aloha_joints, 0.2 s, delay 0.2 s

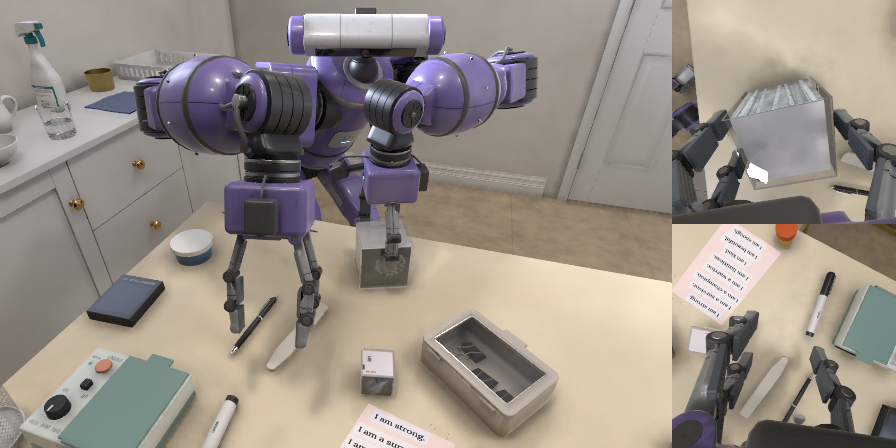R joints -38 128 97 73 83 -88 50, 744 -447 894, 34 -21 -91, -53 -85 0, 70. L joints 148 28 -81 76 -74 93 -33, 599 -191 822, 0 0 -100, 92 -39 0, 112. Torso joints 150. Camera 1108 -546 1274, -74 38 -55, 46 89 0
[2.584, 0.497, -1.416, 1.333, -1.299, 1.617, -0.576, 0.88, -0.655, 2.241, 1.688, 1.273, 1.451, -1.539, 0.865, 0.55, 0.150]

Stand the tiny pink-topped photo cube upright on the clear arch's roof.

[2.630, 0.517, -1.383, 1.313, -1.263, 1.675, -0.590, 0.88, -0.654, 2.264, 1.681, 1.271, 1.449, -1.535, 0.886, 0.55, 0.150]
